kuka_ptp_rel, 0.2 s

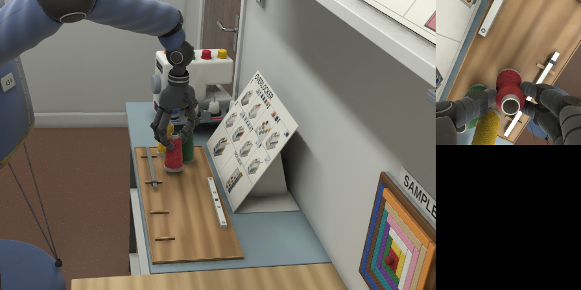R joints 132 31 -124 117 -65 26 -47, 673 -146 115, 0 0 -100, -79 -61 0, 30, tips 0 -26 175, 15 26 177, -15 27 178. Torso joints 469. Base. Camera 786 -1751 905, 1 90 -45, 100 3 8

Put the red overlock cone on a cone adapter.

PTP_REL {A1 2.44, A2 -0.68, A3 0.71, A4 -1.27, A5 -1.15, A6 3.28, A7 -0.67}
GRIP(15.7)
SET_thumb({thumb_x 0.0, thumb_y -1.1, thumb_z 0.5})
SET_index({index_x 0.0, index_y 1.1, index_z 1.2})
SET_middle({middle_x 0.0, middle_y 1.0, middle_z 0.2})
